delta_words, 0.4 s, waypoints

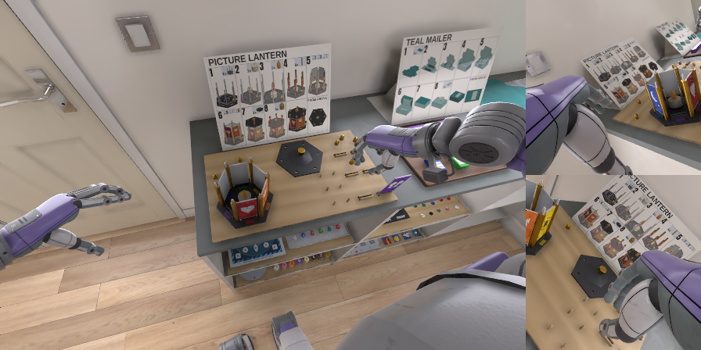R 250 400 312, 1 100 9, -57 -6 82, 21, tips 15 28 124, 23 65 125, 6 65 126, -10 40 66. L -311 407 168, 38 88 27, -34 41 -85, 96, tips 15 12 123, 21 -106 124, 4 -106 125, -13 -107 122. Base. Head -21 55. Camera 1400, 0 82 58, 100 0 0

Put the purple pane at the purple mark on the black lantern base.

R right 124 down 26 away 14 tipaway 1 cw 21 tipright 1t500499500i500499500r500500500 L right 0 tipaway 0 B500500500
